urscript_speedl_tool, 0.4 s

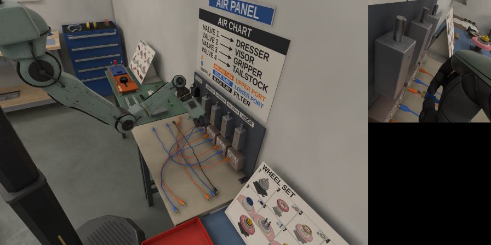R 108 728 943, 29 96 4, 42 -8 -90, 0, tips 23 42 129, 25 68 131, 8 54 78, -13 51 69. Base. Camera 889, 0 60 80, 100 -1 0

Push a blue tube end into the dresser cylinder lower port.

speedl(in_tool([0.043, -0.008, 0.013, 0.02, 0.05, -0.06]), a=5)
rq_move(255)
set_thumb([0.000, 0.011, -0.004])
set_index([0.001, -0.011, -0.005])
set_middle([0.000, 0.002, -0.004])
set_ring([0.000, 0.003, -0.003])
set_base([0.000, 0.000, 0.000])
